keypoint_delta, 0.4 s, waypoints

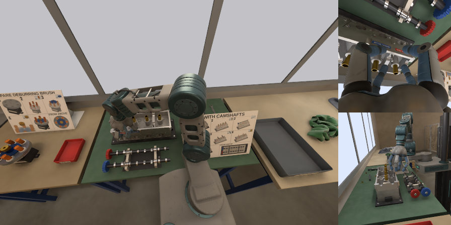R -260 554 365, -21 96 20, -94 -25 22, 62, tips 0 -41 157, 41 0 158, 0 40 157, -41 0 158. Base. Head -6 49. Camera 744, 0 75 66, 100 0 0

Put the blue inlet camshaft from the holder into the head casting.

R530551349522496488556506543t500500500i500500500m500500500r500500500 B500500500 E499500
